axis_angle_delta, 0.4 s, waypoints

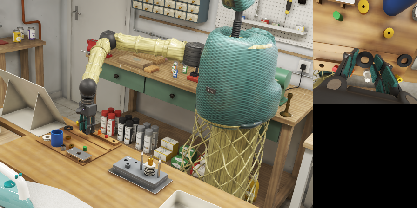R 669 -415 64, 0 0 -100, -3 -100 0, 44. Camera 1878 1053 1042, -70 -59 -39, -67 74 9

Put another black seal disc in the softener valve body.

position: 0.2 0.6 6.6; rotation: -0.41 0.03 -0.91 1.1; gripper: 4.1
